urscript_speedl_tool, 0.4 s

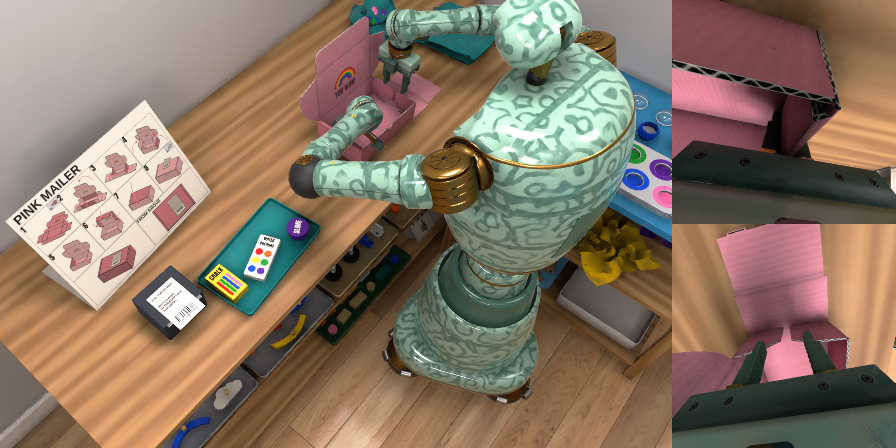R 172 1257 1292, -2 100 1, 77 2 -64, 52. L 0 1316 1117, -35 89 30, -66 0 -76, 9. Base. Camera 1341, 0 84 54, 100 0 0

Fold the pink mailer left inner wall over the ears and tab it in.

speedl(in_tool([0.000, 0.000, 0.000, 0.00, 0.00, 0.00]), a=5) # right
rq_move(141) # right
speedl(in_tool([0.014, 0.000, 0.022, 0.00, 0.01, 0.00]), a=5) # left
rq_move(237) # left
set_base([0.000, 0.000, 0.000])
